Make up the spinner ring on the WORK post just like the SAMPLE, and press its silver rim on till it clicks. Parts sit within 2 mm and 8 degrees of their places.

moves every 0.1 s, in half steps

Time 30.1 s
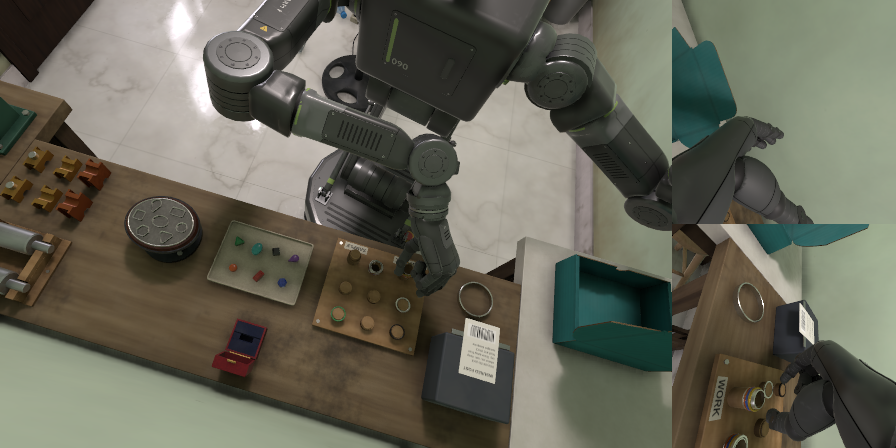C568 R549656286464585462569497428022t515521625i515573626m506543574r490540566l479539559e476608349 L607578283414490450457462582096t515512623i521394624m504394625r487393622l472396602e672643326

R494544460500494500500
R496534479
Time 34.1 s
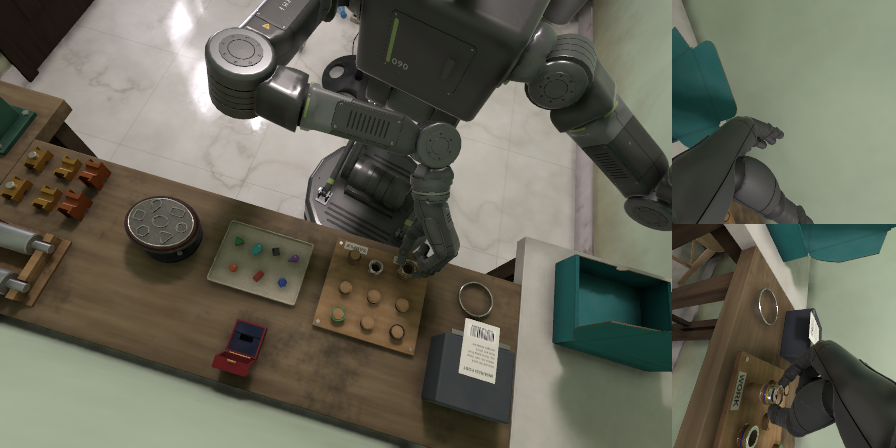C568 R550657293458580456572500431012t515527625i515565625m506543569r490541561l478540555e476606349 L607578283414490450457462582096t515512623i521394624m504394625r487393622l472396602e672643326

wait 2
R501500503
R500502504
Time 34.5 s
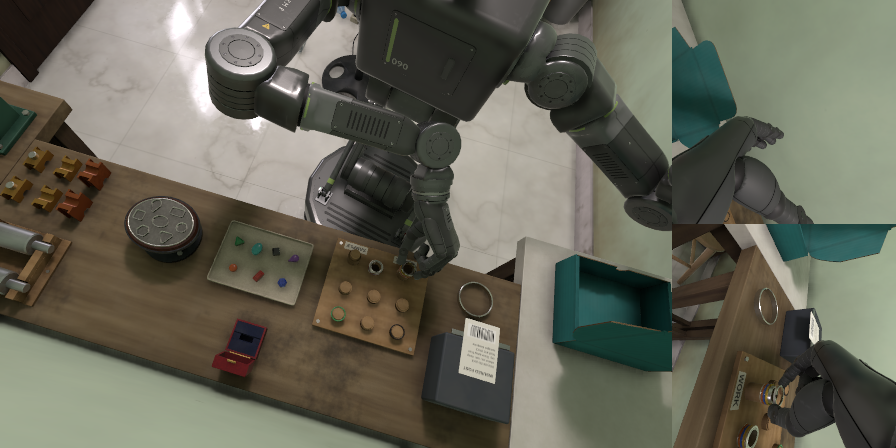C568 R550657293458580456572500431012t515527625i515565625m506543569r490541561l478540555e476606349 L607578283414490450457462582096t515512623i521394624m504394625r487393622l472396602e672643326

R500506504
R499506502
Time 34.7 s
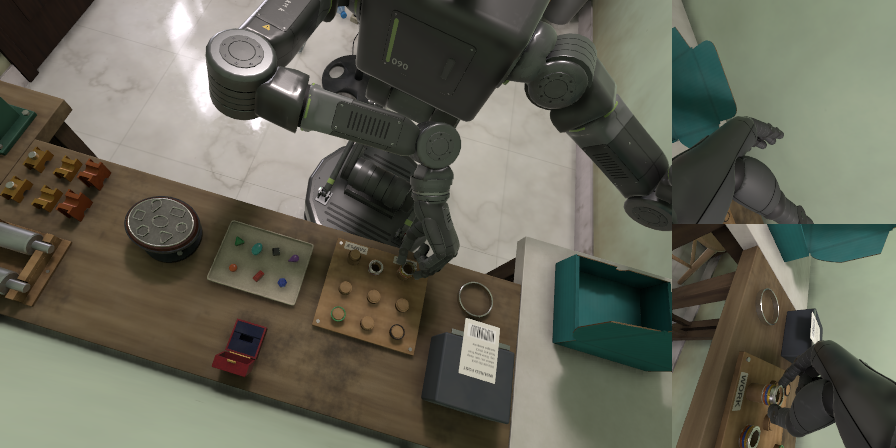C568 R550658293458580456572500431012t515527625i515565625m506543569r490541561l478540555e476607348 L607578283414490450457462582096t515512623i521394624m504394625r487393622l472396602e672643326

hold
hold
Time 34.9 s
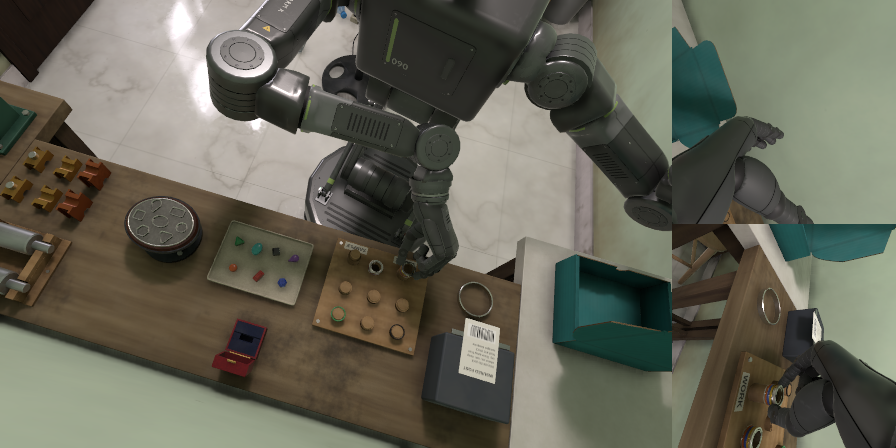C568 R550659293458580456572500431012t515527625i515565625m506543569r490541561l478540555e476607348 L607578283414490450457462582096t515512623i521394624m504394625r487393622l472396602e672643326

hold
Rt500503500i500498500
R499500502t500499500i500499500
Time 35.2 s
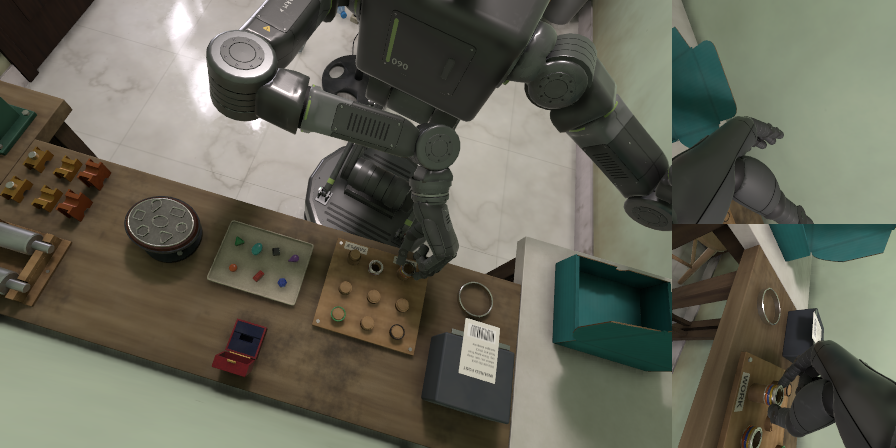C568 R550659293458580456572500431012t515527625i515565625m506543569r490541561l478540555e476607348 L607578283414490450457462582096t515512623i521394624m504394625r487393622l472396602e672643326

Ri500501500
Rt500498500i500502500
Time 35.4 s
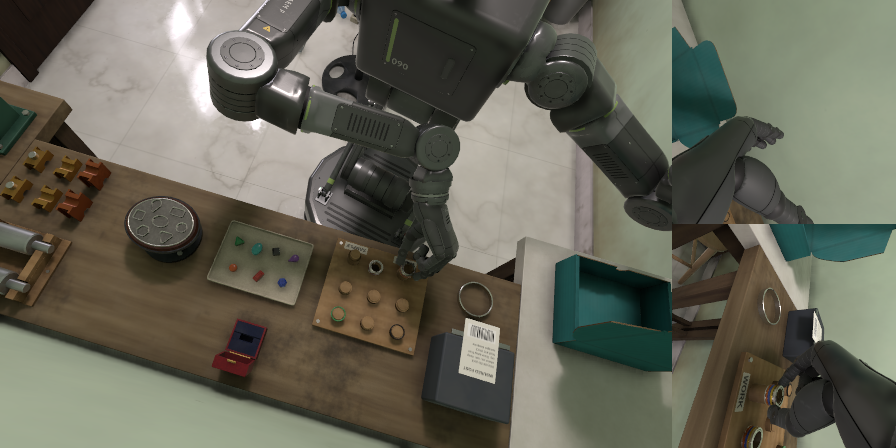C568 R550659293458580456572500431014t515526625i515566626m506543569r490541561l478540555e477607348 L607578283414490450457462582096t515512623i521394624m504394625r487393622l472396602e672643326

Rt500498500i500503500
Rt500497500i500503500
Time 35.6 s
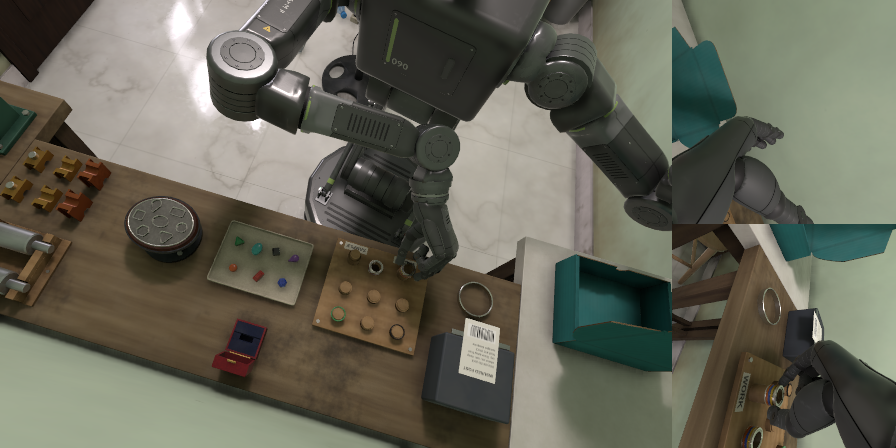C568 R550659293458580456572500431016t515525625i515567626m506543569r490541561l478540555e477607348 L607578283414490450457462582096t515512623i521394624m504394625r487393622l472396602e672643326

R498500504t500492500i500508500m500500502r500500502l500500501
R497500503501500498500t500488500i500513500l500500502
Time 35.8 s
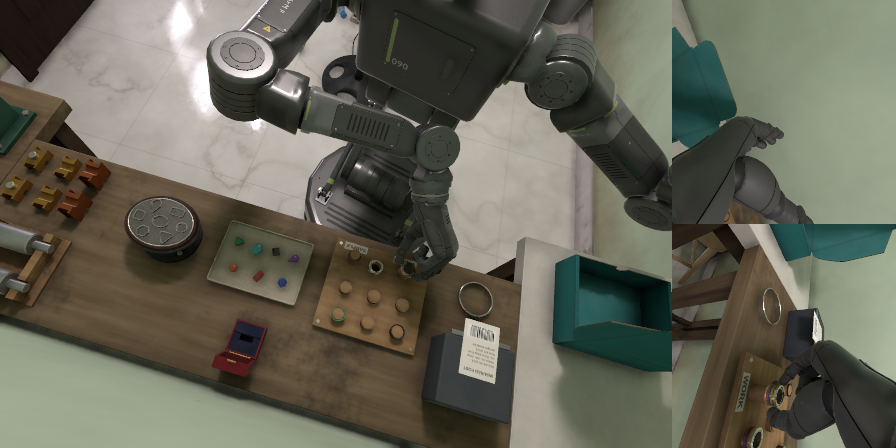C568 R550659293458580456572500431020t515522625i515570626m506543569r490541562l478540555e476607348 L607578283414490450457462582096t515512623i521394624m504394625r487393622l472396602e672643326

R494502504t500484500i499517500m500500502r500499503
R491502505502500496500t500486500i500514500m500500504r500500502l500500502
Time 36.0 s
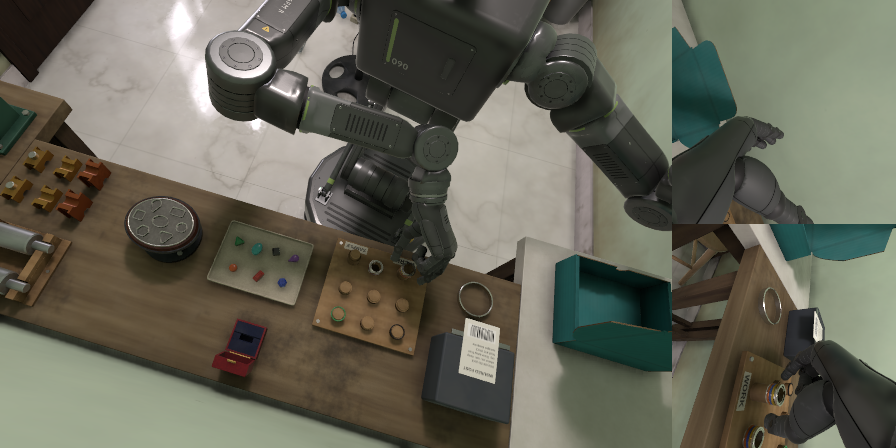C568 R550659293459580457572500431034t515513625i515580626m506543571r490541563l478540557e476607349 L607578283414490450457462582096t515512623i521394624m504394625r487393622l472396602e672643326

R491504505503500497500r500500502
R491504505503500497500r500500502
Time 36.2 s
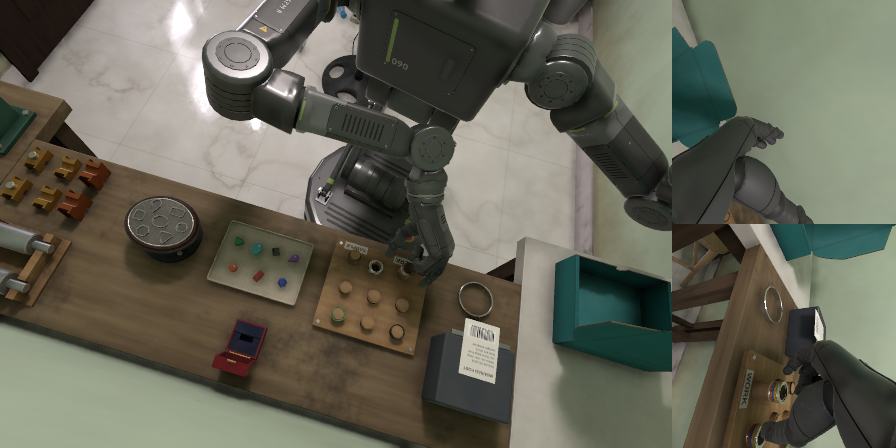C568 R549660293460581457572500431045t515506625i515588626m506543573r490541565l478540558e475608349 L607578283414490450457462582096t515512623i521394624m504394625r487393622l472396602e672643326

R491506505503500497500l501500501
R489506506504500495500
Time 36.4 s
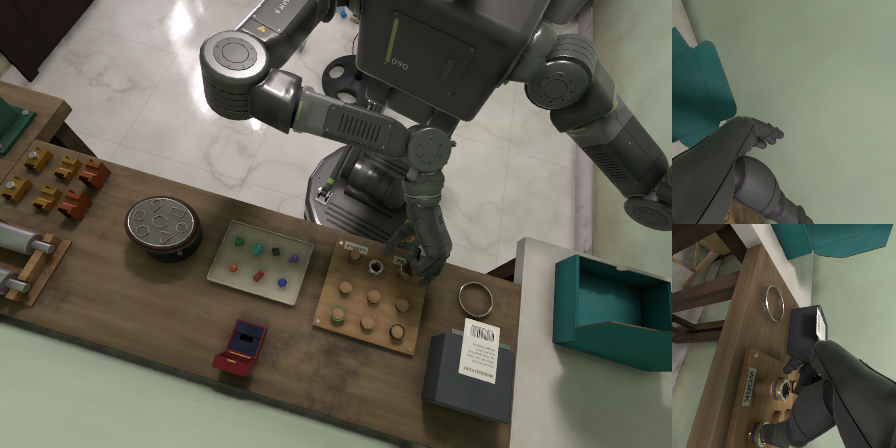C568 R548661294461582458572500431047t515504625i515588626m506543574r490540566l478540558e474608350 L607578283414490450457462582096t515512623i521394624m504394625r487393622l472396602e672643326

R489506506504500495500l500499501
R489506504504500495500l500499501
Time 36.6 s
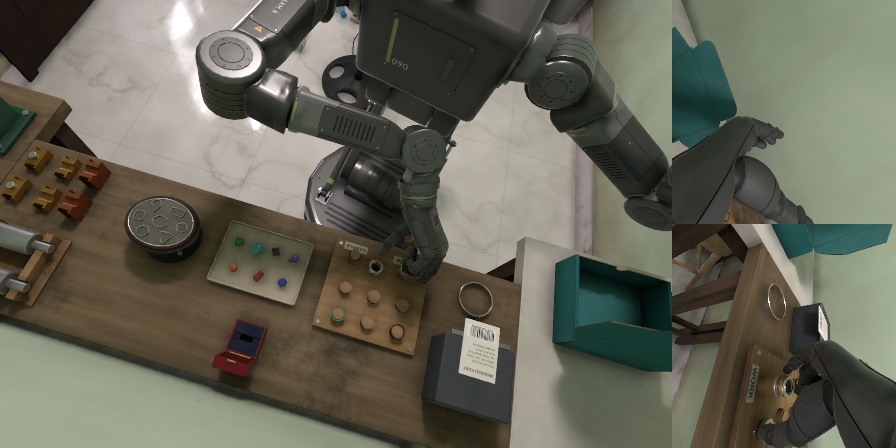C568 R547662294462583460572500431047t515504625i515588626m506543574r490540566l479540559e472609351 L607578283414490450457462582096t515512623i521394624m504394625r487393622l472396602e672643326

R491506505504500495500
R491506505504500495500
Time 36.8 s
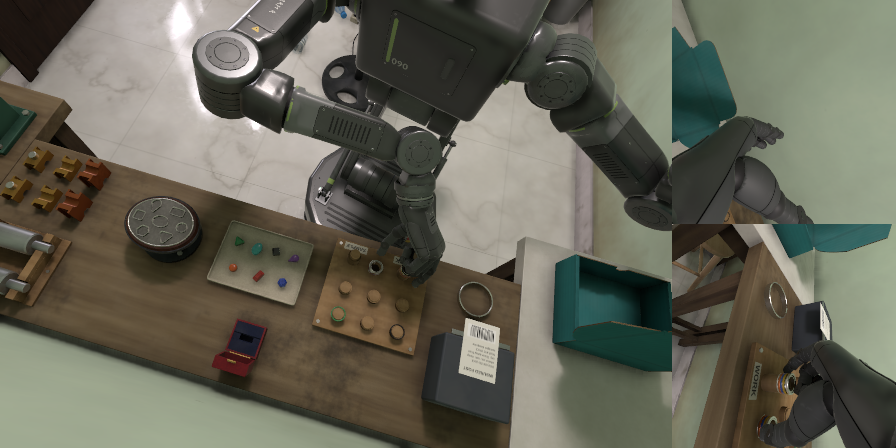C568 R546663294463585461572500431047t515504625i515588626m506543574r490540566l478539560e471610351 L607578283414490450457462582096t515512623i521394624m504394625r487393622l472396602e672643326

R494508504504500495500
R497508503504500495500
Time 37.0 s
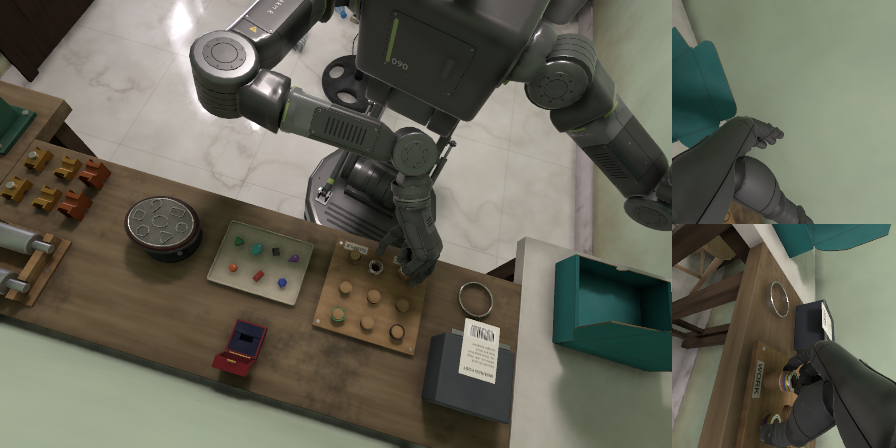C568 R546664295465586463572500431047t515504625i515588626m506543574r490540566l478539560e470611352 L607578283414490450457462582096t515512623i521394624m504394625r487393622l472396602e672643326

R497508501
R499508502
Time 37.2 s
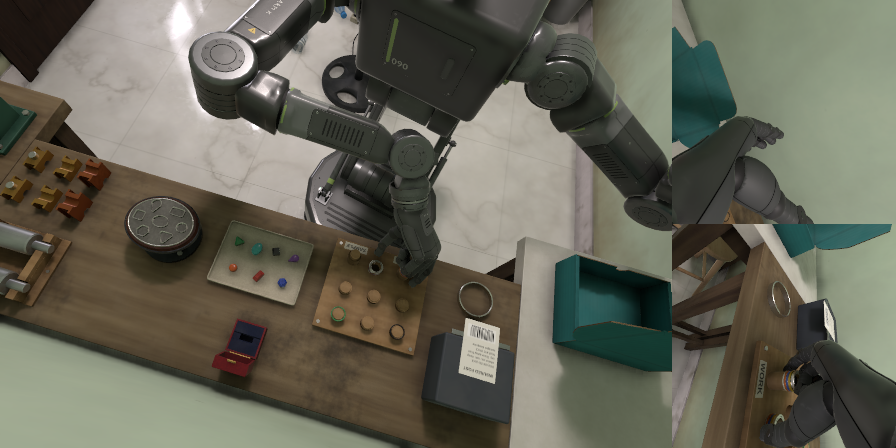C568 R546665295466587464572500431047t515504625i515588626m506543574r490540566l478539560e469611352 L607578283414490450457462582096t515512623i521394624m504394625r487393622l472396602e672643326

R499508502
R498510504
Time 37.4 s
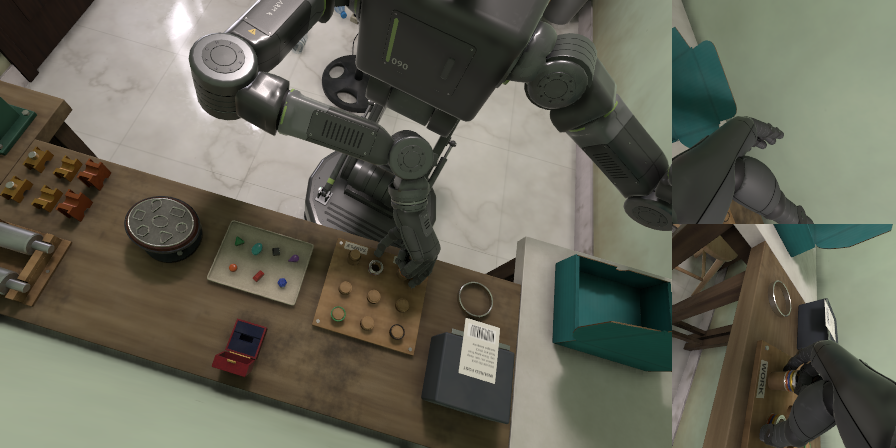C568 R546665295466587463572499431047t515504625i515588626m506543574r490540566l478539560e469612352 L607578283414490450457462582096t515512623i521394624m504394625r487393622l472396602e672643326

R498514504502500501500
R498518504
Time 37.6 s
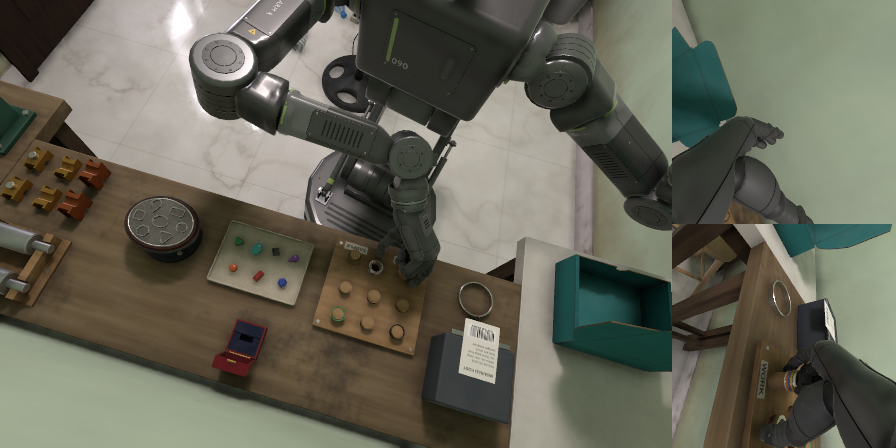C568 R546665295466587463572499431047t515504625i515588626m506543573r490540566l478539560e469612352 L608578283414490450457462582096t515512623i521394624m504394625r487393622l472396602e672643326

R498522504
R498526504m500500502
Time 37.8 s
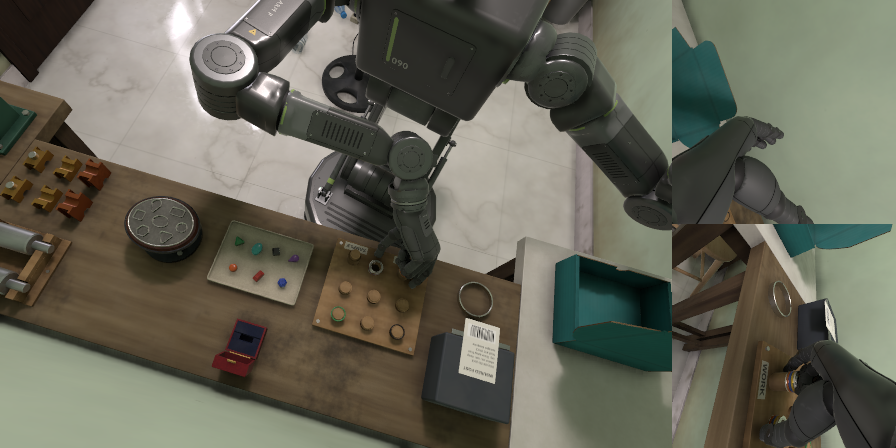C568 R546666295466587463572498431047t515504625i515588626m506543573r490540566l478539560e469612352 L608578283414490450457462582096t515512623i521394624m504394625r487393622l472396602e672643326

R497528503
R496532505m499501503
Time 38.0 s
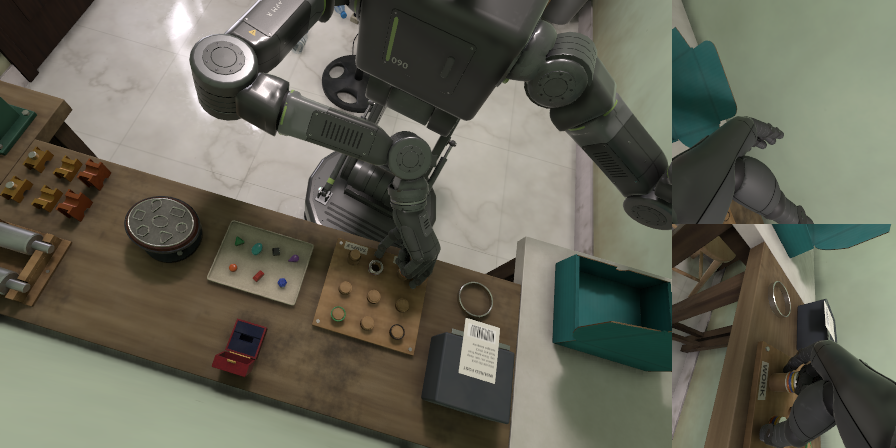C568 R546666294467586462572497431047t515504625i515588626m507543572r490540566l478539560e469613352 L607578283414490450457462582096t515512623i521394624m504394625r487393622l472396602e672643326

R496532505m499501504
hold
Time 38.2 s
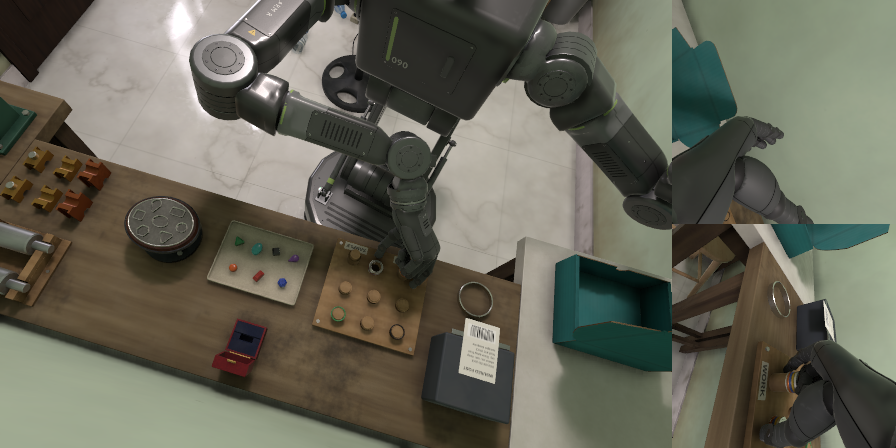C568 R546666294467586461572496431047t515504625i515588626m507543572r490540566l478539560e469613352 L608578283414490450457462582096t515512623i521394624m504394625r487393622l472396602e672643326

hold
R496522505m499501505
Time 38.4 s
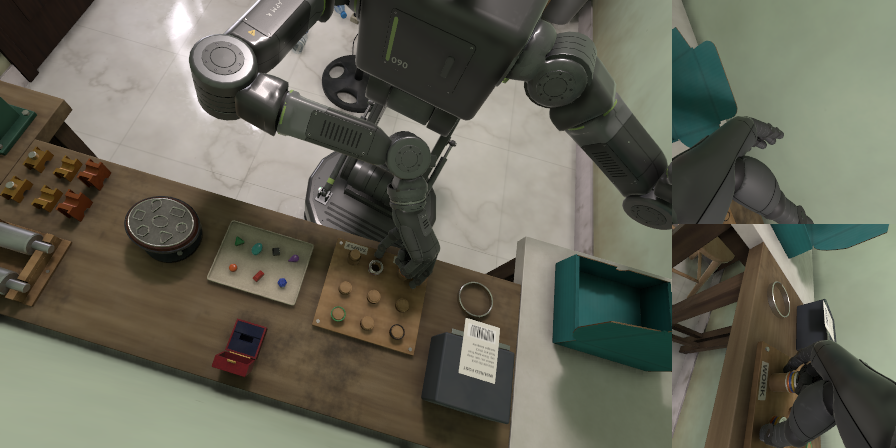C568 R546666294468586461572496431047t515504625i515589626m507543572r490540566l478539560e469613352 L608578283414490450457462582096t515512623i521394624m504394625r487393622l472396602e672643326

R496508505
R497484503m499501505
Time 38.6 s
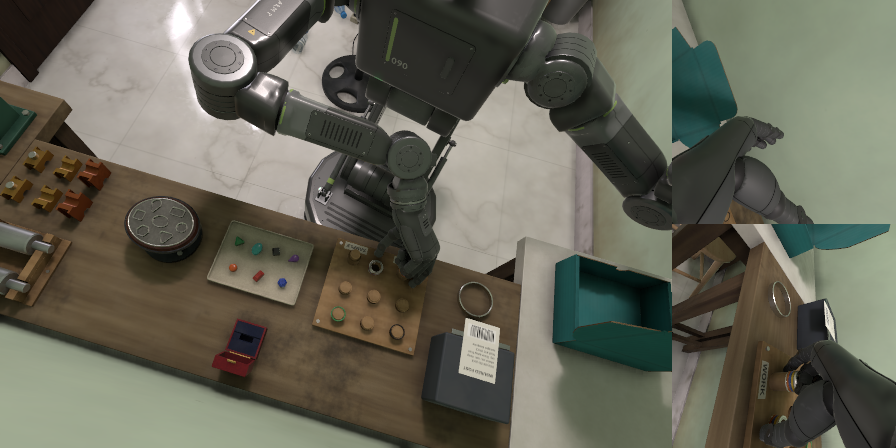C568 R546665295467587463572498431047t515504625i515588626m506544574r490540566l478539560e469613352 L608578283414490450457462582096t515512623i521394624m504394625r487393622l472396602e672643326

R498456504e505472498
R499420506m500500501
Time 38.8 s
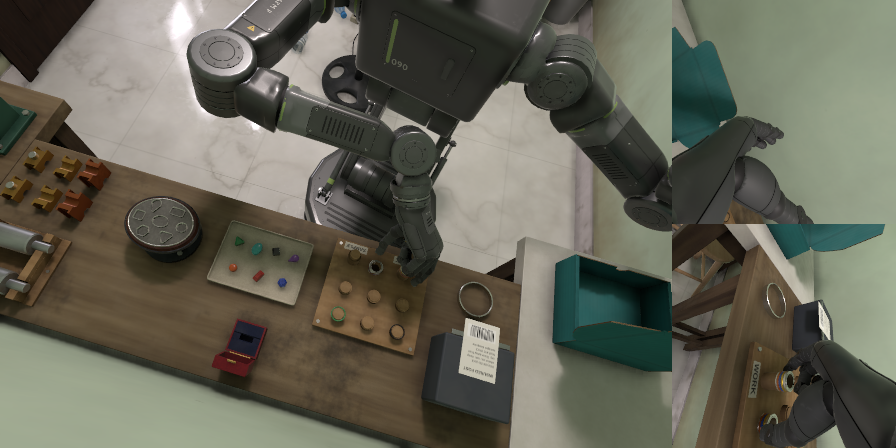C568 R546660295466587464572500431047t515504625i515589626m506544577r490540566l478539560e469610352 L608578282414490450457462582096t515512623i521394624m504394625r487393622l472396602e672643326

R503402517m500499498
R509400533
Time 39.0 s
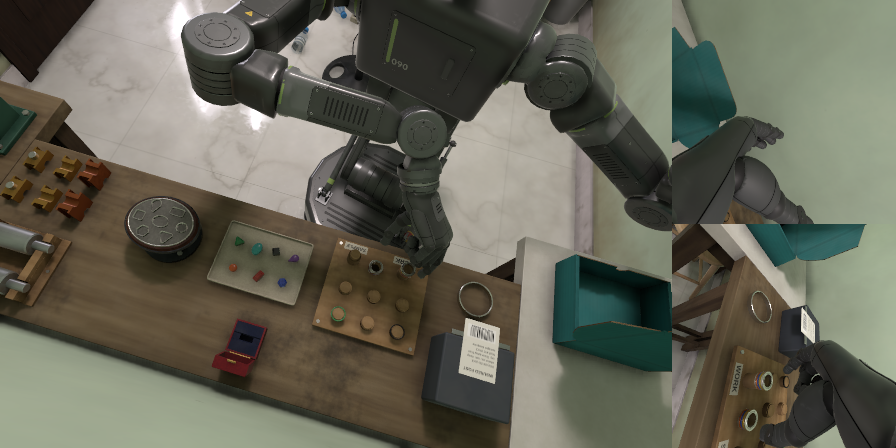C568 R546649297466587464572500431047t515504625i515589626m506544576r490540566l478539560e469604353 L607578283414490450457462582096t515512623i521394624m504394625r487393622l472396602e672643326

R515412549m500500498
R514430557
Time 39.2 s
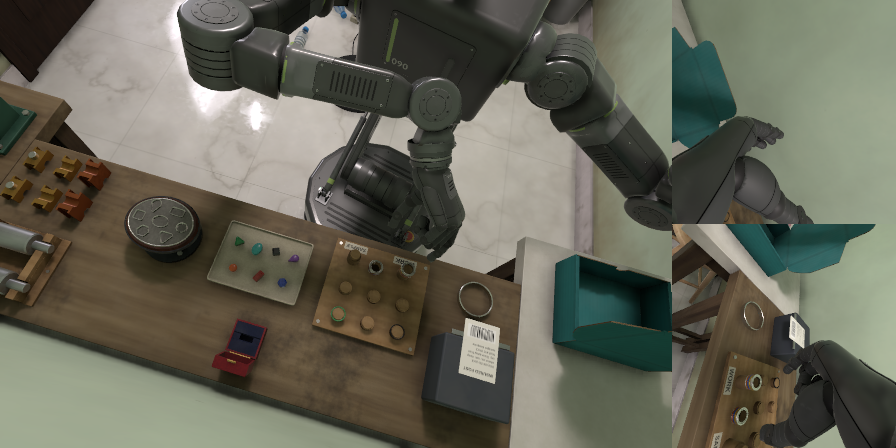C568 R548641302466587464572500431047t515504625i515589626m506544575r490540566l478539560e470597353 L608578283414490450457462582096t515512623i521394624m504394625r487393622l472396602e672643326

R508448554
R503464543
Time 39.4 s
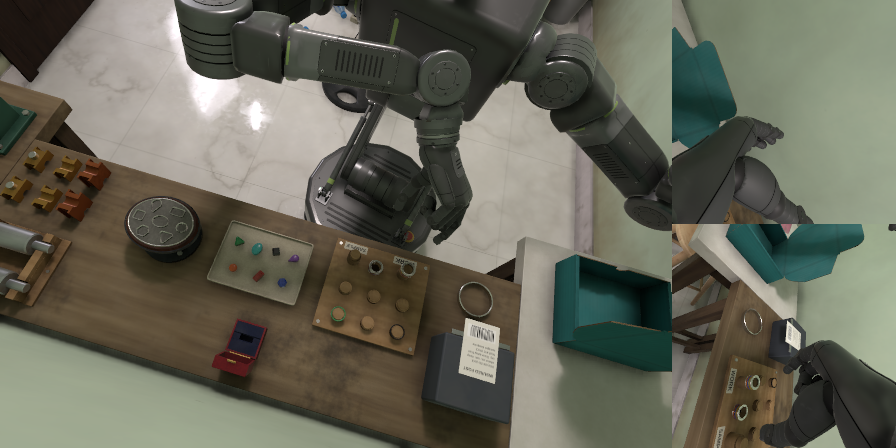C568 R549636308466587464572500431047t515504625i515589626m506544575r490540566l478539560e470593354 L608578283414490450457462582096t515512623i521394624m504394625r487393622l472396602e672643326

R501476531
hold
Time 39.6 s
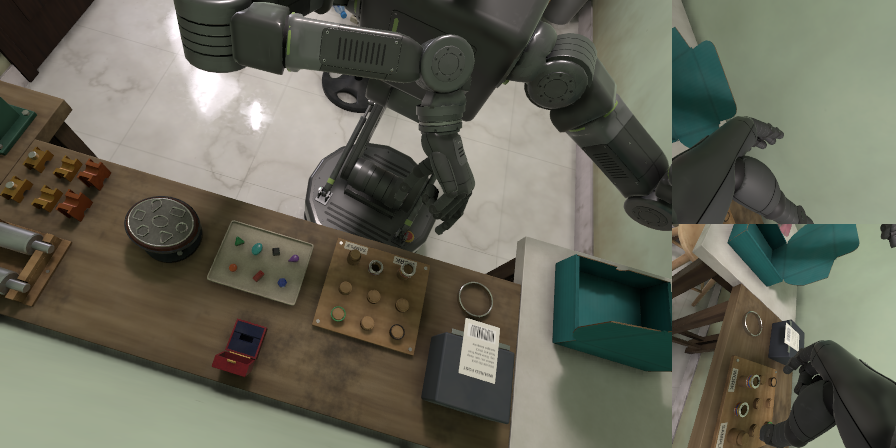C568 R549634310466587464572500431047t515504625i515589626m506544575r490540566l478539560e470591355 L607578283414490450457462582096t515512623i521394624m504394625r487393622l472396602e672643326

R499496506
hold
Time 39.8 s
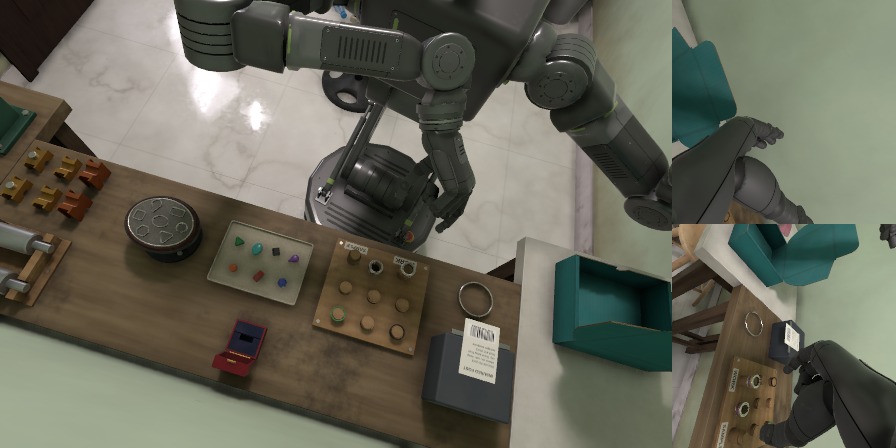C568 R549634310466587464572500431047t515504625i515589626m506544575r490540566l478539560e470591355 L607578283414490450457462582096t515512623i521394624m504394625r487393622l472396602e672643326

hold
hold
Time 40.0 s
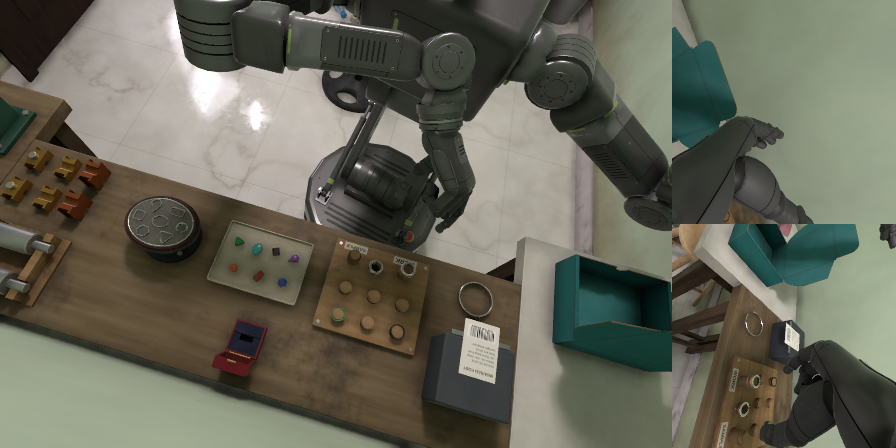C568 R549634310466587464572500431047t515504625i515589626m506544575r490540566l478539560e470591355 L607578283414490450457462582096t515512623i521394624m504394625r487393622l472396602e672643326

hold
R497500501
